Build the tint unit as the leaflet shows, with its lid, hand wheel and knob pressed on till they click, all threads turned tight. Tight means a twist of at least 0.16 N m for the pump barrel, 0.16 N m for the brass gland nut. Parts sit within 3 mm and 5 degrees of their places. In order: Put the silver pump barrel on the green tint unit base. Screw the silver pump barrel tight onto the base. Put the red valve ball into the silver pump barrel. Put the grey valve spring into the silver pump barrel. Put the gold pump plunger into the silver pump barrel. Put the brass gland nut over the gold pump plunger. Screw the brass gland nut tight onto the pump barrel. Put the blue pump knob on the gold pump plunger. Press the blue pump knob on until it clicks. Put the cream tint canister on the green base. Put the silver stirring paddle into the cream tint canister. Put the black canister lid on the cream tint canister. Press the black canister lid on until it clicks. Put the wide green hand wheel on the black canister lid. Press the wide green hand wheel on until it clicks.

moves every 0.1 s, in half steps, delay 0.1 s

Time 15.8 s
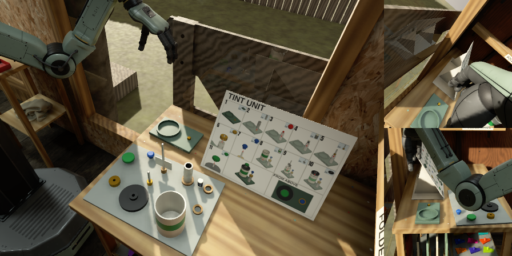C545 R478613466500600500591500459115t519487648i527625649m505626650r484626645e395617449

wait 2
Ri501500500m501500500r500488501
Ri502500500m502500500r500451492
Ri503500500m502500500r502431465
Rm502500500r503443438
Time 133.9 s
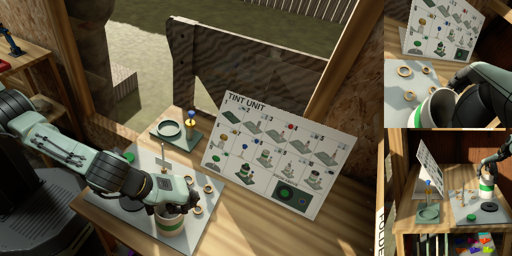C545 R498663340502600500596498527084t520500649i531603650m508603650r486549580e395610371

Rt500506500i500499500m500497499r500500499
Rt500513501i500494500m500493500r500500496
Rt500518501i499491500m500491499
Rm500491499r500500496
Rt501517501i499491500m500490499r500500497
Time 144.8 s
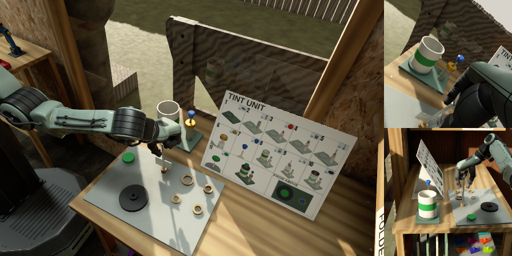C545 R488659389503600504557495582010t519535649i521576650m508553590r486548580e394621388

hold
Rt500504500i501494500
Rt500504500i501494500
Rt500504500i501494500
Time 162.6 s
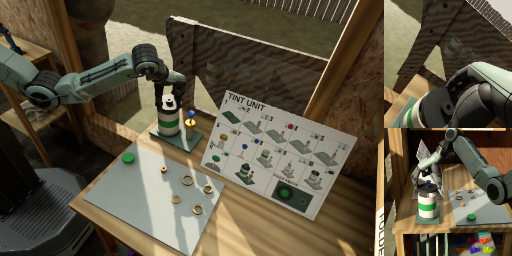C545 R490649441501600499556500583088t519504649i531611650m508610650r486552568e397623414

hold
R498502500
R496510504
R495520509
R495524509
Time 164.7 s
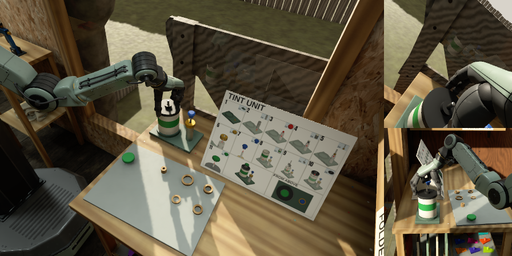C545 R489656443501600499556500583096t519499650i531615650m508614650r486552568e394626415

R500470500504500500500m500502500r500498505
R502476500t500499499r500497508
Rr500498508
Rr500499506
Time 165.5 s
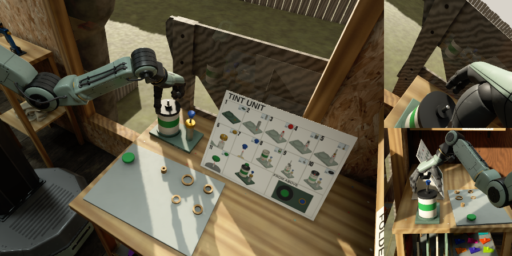C545 R489652443501600501556498583099t519497649i531615650m508615650r487549579e395625414

Rt500510500i500490500m500490500
Rt500510500i500490500m500490500
Rt500511500i500490500m500490500
Rt500501500i500499500m500499500
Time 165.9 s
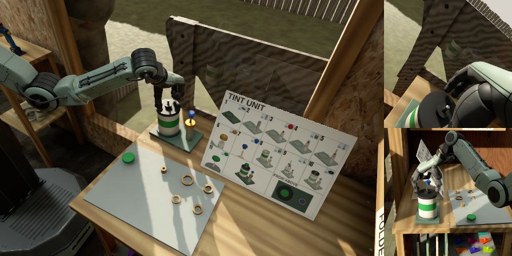C545 R489652443501600501556498583077t520508649i531604650m508604650r487549579e395625414

Rt501513499i500493500m500494499r500500499
Rt500499500i500498500m500498500r500500501
R500506502t500502500i500495500m500495500r500500501
R498514502t500503500m500499500
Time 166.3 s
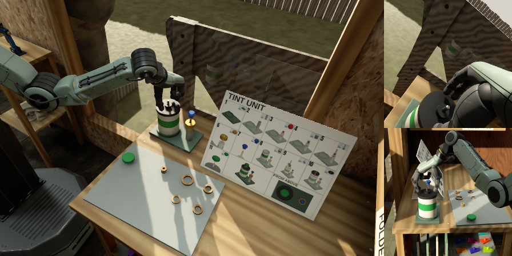C545 R489652443501600501556498583062t520516649i531597650m508597649r487549580e395625414

R498520500t501524497i499489499m500490499r500500497
R500520500t500501500i500499500m500499500r500499500
R500528500t500503500i500499500m500499500
R502534502t500505500i500498500m500499500r500500498
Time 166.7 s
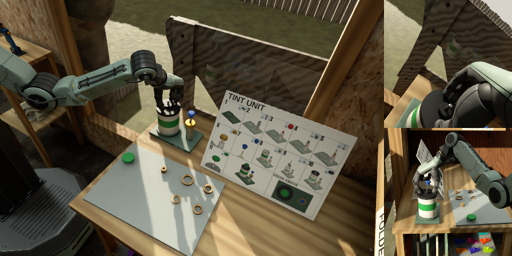C545 R489654443502600501556498583050t520523648i530592650m508592649r487548579e394626415

R502536500t500494501i500502500m500502501r500501500
R500536500t500493501i500503500
Rt500492501r500500502
Rt500492501i500504500
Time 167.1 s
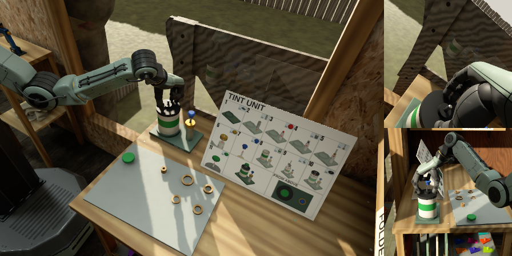C545 R489654443501600500556499583052t520522648i530592650m508593650r487549579e395625415

R500532498t500492501
R498510498t499488501i501507500m500506500
R498482498t499486501i501507501m501507500
R500450498t500488500m501507500
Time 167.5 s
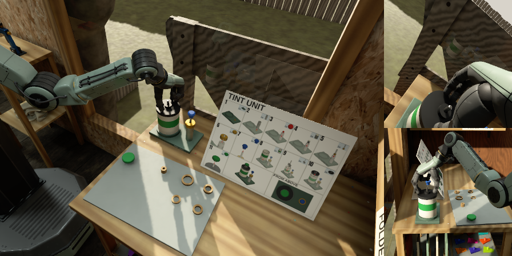C545 R489654443500600500556500583063t519515649i531598650m508596650r487548580e395625415

R498426496504500498500t501500500i500499500m500501500
R491430491t501505500m500498500
R484448482t500506500
R470482461
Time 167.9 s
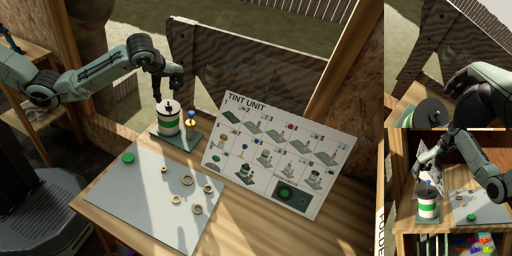C545 R488641442502600502556497583069t520511649i531599650m508599650r487548580e397623414

R453514439
R439538424
R435552419
R435560421
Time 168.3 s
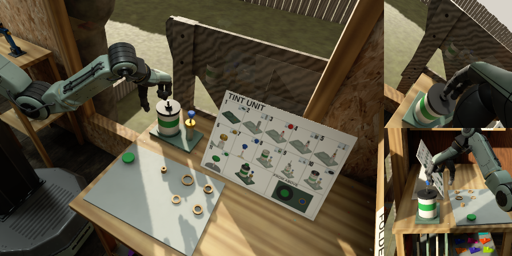C545 R478642430502600502556497583065t519514649i531598650m509598650r487548580e390629408

R435566421500500502500
R437570422
R441572426
R449578437500500500500
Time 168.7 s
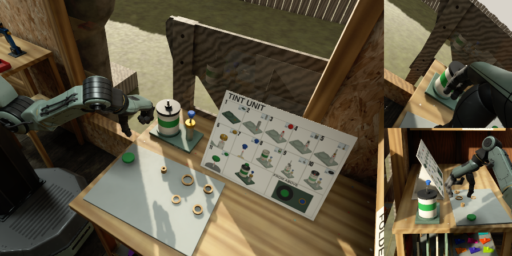C545 R462658410502600503556496583065t519514649i531598650m509598650r487548580e376639402

R458584448
R474574469
R489556489
R498530498
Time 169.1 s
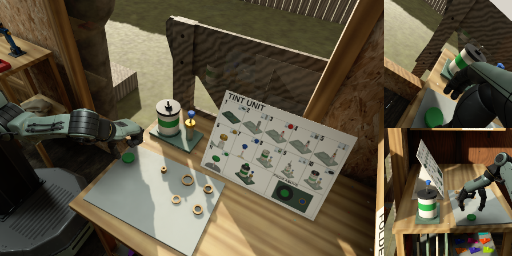C545 R455673401502600503556496582065t519514649i531598650m509598650r487548580e364645400

hold
R500500500
hold
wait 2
R500516500
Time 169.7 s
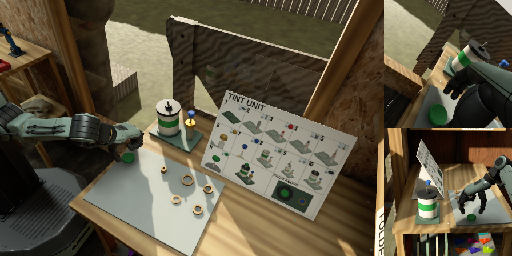C545 R454677401502600503556496583065t519514649i531598650m509598650r487548580e363646400

R500534500
R500538500
R500530500
R500516500
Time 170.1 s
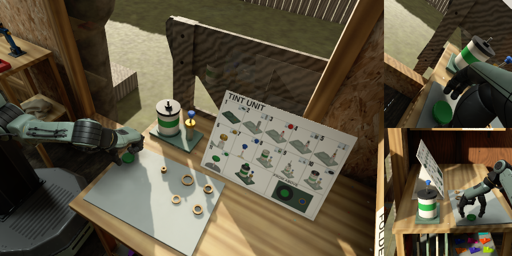C545 R454683401502600503556497583065t519514649i531598650m509598650r487548580e362646400

hold
hold
Rt500501500i500498500m500498500
Rt500504500i500495500m500495500
Rt500504500i500495500
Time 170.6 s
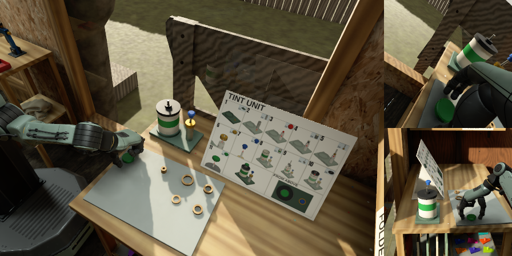C545 R454685401502600503556497582065t519514649i531598650m509598650r487548580e361646401

Rt500504500i500495500m500495500
Rt500504500i500495500m500495500
Rt500504500i500495500m500495500
Rt500504500i500495500m500495500
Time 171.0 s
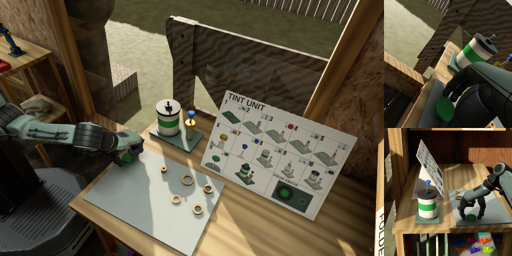C545 R454685401502600503556497582053t519519649i531591650m509591650r487548580e361646401

Rt500504500i500495500m500495500
Rt500504500i500495500m500495500
Rt500505500i500495500m500495500
Rt500500499i500495500m499500500
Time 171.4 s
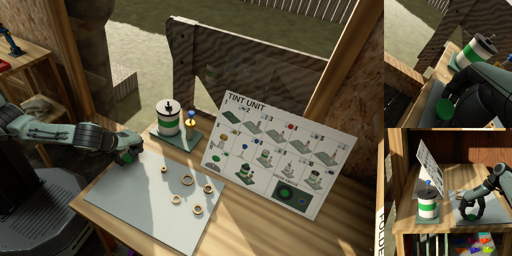C545 R454685401502600503556497582042t520523649i531585650m508585650r487548580e361646401

Rt500503499i499499499m500499499
Rt501511498i499497499m500495498r500500498
Rt501517498i499494499m500493498r500500496
Rt501519497i499492499m499491498
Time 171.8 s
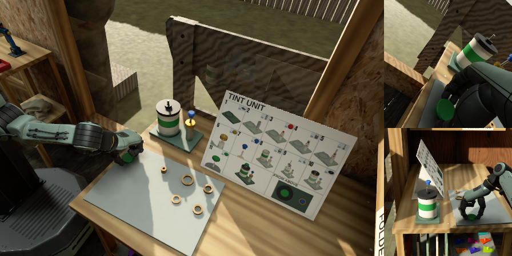C545 R454685401502600503556497582040t520524648i531583650m508584649r487548579e361646401

Ri499491498r500500496
Rt501518496i499490497m500490497r500500497
Ri499490498r500500497
Rt501516497i499492498m500491497r500501497
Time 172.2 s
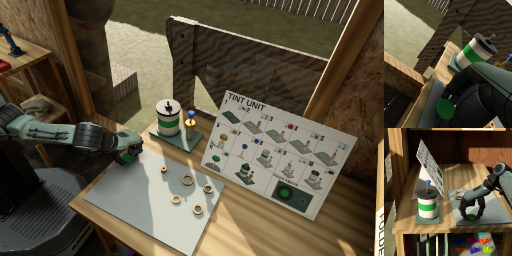C545 R454685401502600503556497582038t519526649i531582650m508583650r487548574e361646401

R500496500t501513498i499494499m500493498r500501497
R500476500r500501497
R504452504r500501497
R516430520
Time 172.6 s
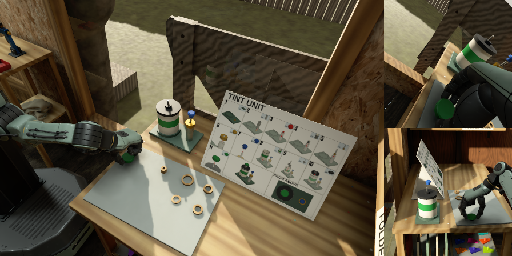C545 R454683401502600503556496582039t519525649i531582650m508583650r487550570e362646400

R530416537
R542414552r500502499
R551418563
R556422568
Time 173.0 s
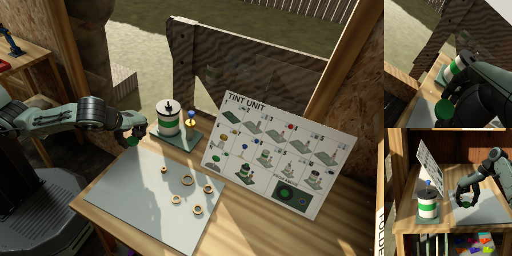C545 R460666408502600502557497582039t519525649i531582650m508583650r487551568e370642401

R558426572
R559430574
R559434574
R561438574t502515497i499493498m499492497
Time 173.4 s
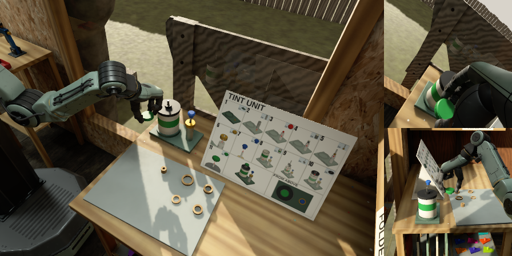C545 R473649424502600502556497583039t519525649i531582650m508583650r487552568e385634406

R558446572t502517496i499492498m499491497
R549470561t502519496i499491498m500490497
R535494544
R521520526
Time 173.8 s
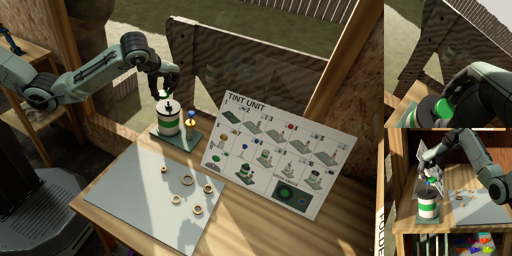C545 R486638440501600502556497583038t520525649i531582650m508583650r487552568e397623413

R509536511
R502528502
R500510498
hold
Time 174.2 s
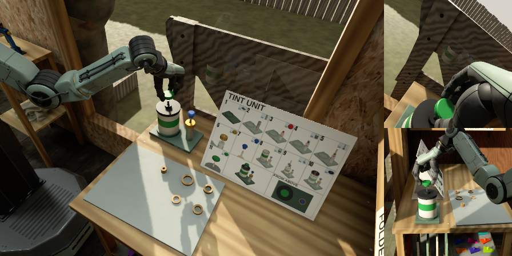C545 R489643444502600503556497583038t520525649i531582650m508583650r487552568e397623415

Rt501516497i499493498m499492497
Rt501513498i499494499m499493498
hold
hold
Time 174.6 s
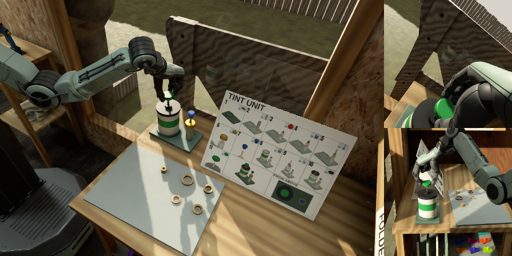C545 R489643443502600503556497583038t520525649i531582650m508583650r487552568e397623414

R500504498
R498510498
R498512498
R500508500
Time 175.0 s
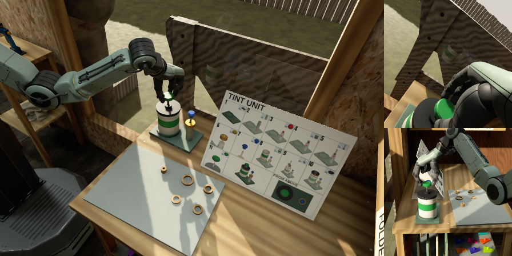C545 R489645443502600503556497582039t520525649i531582650m508583650r487552568e396624414

R502504500
hold
hold
hold
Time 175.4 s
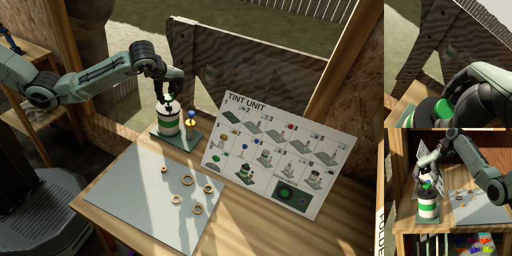C545 R489646443502600503556497582039t520525649i531582650m508583650r487552568e396624414

R500504500
R500508500
hold
hold
hold
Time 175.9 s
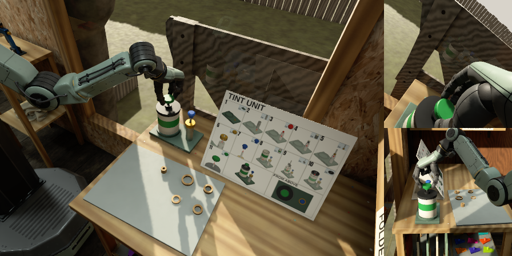C545 R489647443502600503556497582039t520525649i531582650m508583650r487552568e396624414

Rt500507499i499497499m500497499
Rt499500500i500499500m500499500
Rt500499500i500501500m500501500
hold
Rt501500500i500501500m500501500
Rt500499500i500502500m500501500
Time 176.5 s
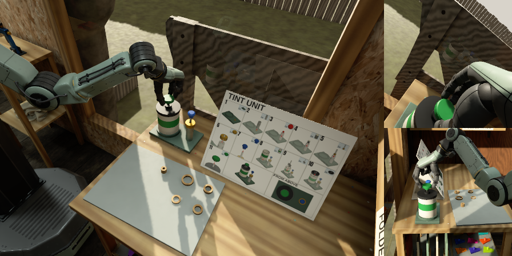C545 R489647443502600503556497582042t519523649i531583650m508584650r487552568e396624414

Rt500495500i500505500m500506500r500500501
Ri500508500m500507500r500498505
R500490498t500498500r500499506
R500480498t500501500r500499506
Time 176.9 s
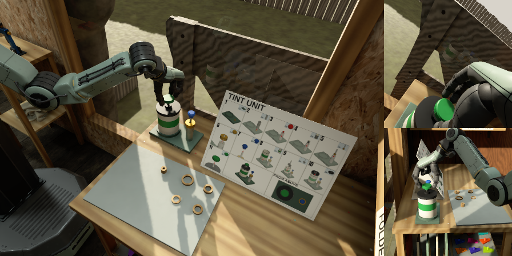C545 R489647443502600503556497582051t520519649i531589650m508590650r487551569e396624414

R500474500r500499506
R500478500r500498505
R500488500t500501500r500498504
hold
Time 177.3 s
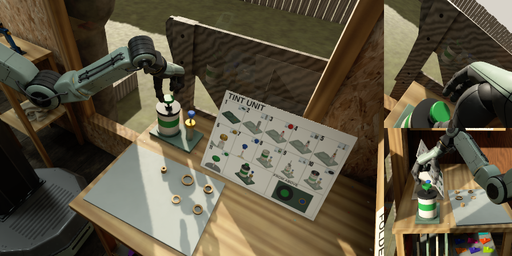C545 R489642443502600503556496582053t520520649i531592650m508592650r487549578e397623414

hold
Rt500502500i499497500m500498500
Rt500506500i499494500m500494500
Rt500509500i500491500m500491500
Rt500510500i500490500m500490500
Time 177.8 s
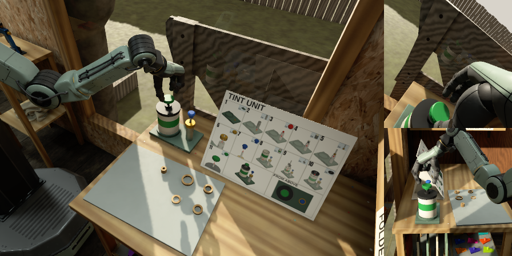C545 R489642443502600503556497582050t520521649i531590650m508591650r487548580e397623414

Rt500511500i500489500m500490500
Rt500511500i500489500m500490500
Rt500511500i500494500m501489500
Rt500504500i500494500m500494500
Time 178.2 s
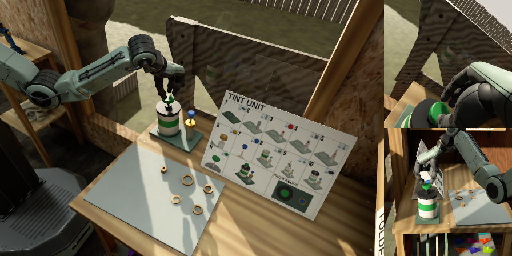C545 R489642443502600503556497582021t520536649i531575650m508576650r487548580e397623414

Rt499504500i500495500m500496500
Rt500508497i499494498m500496498r500500499
R500506500t500502499i500498499m500499499r500501500
R500514500
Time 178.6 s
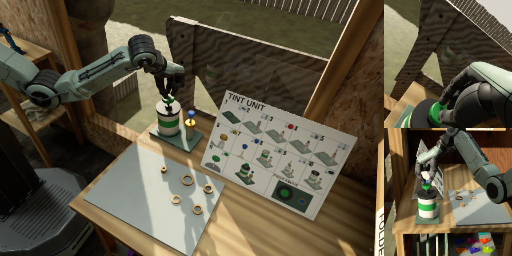C545 R489642443502600503556497582005t520544648i530568650m508568650r487548579e397623414

R500518498m500501501r500500501
R500520498t500499501
R500528500500500502500t499498501
R500534500
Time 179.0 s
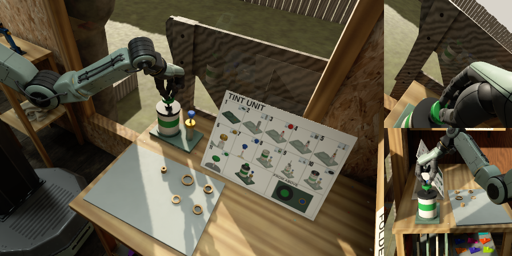C545 R489643443503600503556496583004t520545647i531568649m508569650r487549580e397623414

R500536500500500502500t500504499i499498500m500497499r500500498
Rt501509498i499495499m500495498r500500496
Rt501509497
Rt501507498i499495498m500499499r500500496
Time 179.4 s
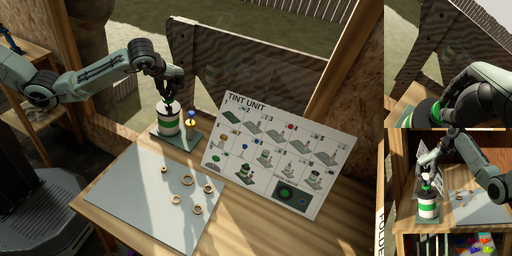C545 R489644443503600503556496582002t520546648i530568650m508567649r487548579e397623414

Rt500503499i500498499m500501500r500500497
Rt500498501i500502501m500502501r500500497
Rr500501497
R500524500498506502500t500495502i501504501m500503501
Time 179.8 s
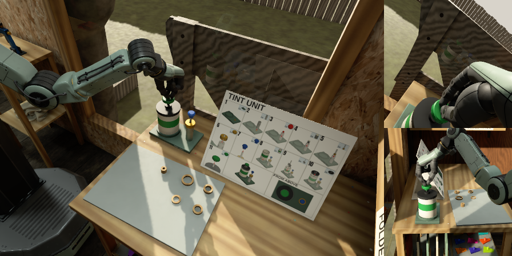C545 R489644443503600504556495582000t520552646i530564648m508565648r487549574e397623414

R500502500500518502500t499480504i502518503m500517503r500500501
R500480502500528502500t499460505i502530504m501535503r500499506
R497462506500530500500t499454502i501535502m500538501r500499507
R486454518498528500500t500469499i499529498m500527498r500500506
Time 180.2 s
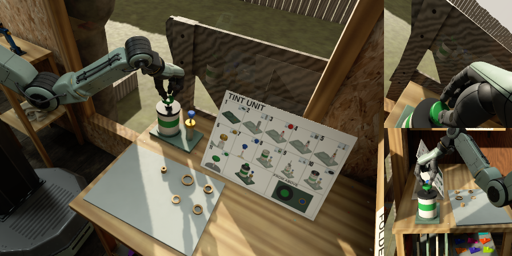C545 R489642443502600503566496575032t519533650i532582652m508584652r487549574e395625415

R468466540498526500500
R455482563500524500500r500500501
R443492583500524500500
R437494589500524500500
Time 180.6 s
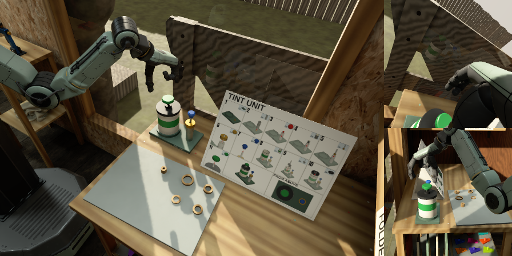C545 R484635449503600503579496561089t519502649i531610650m508611650r487549580e391629421

R435494588500520500500
R442496577500516500500
R458498559500510502500
R474498539500506502500
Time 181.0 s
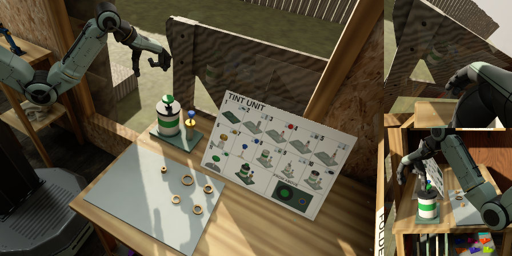C545 R469634470504600502589496546091t519501649i531611650m508611650r487548580e381635432

R488500517
hold
hold
hold
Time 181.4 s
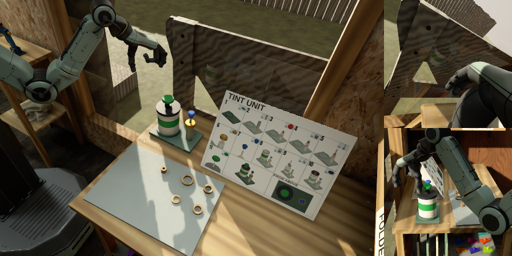C545 R466633475503600502590496543091t519501649i531611650m508611650r487548580e379636435

hold
hold
hold
hold
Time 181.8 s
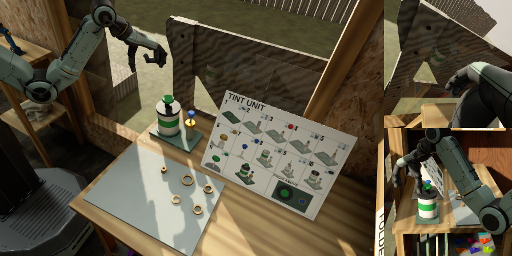C545 R466634475503600502590496543091t519501649i531611650m508611650r487548580e379636435

hold
hold
hold
hold
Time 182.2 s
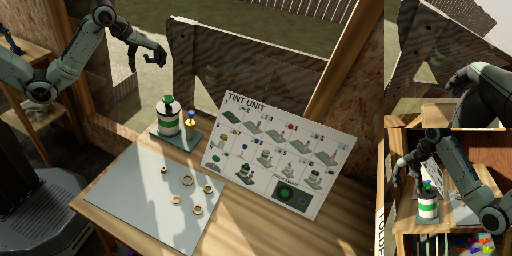C545 R466633475503600502590496543091t519501649i531611650m508611650r487548580e379636435

done
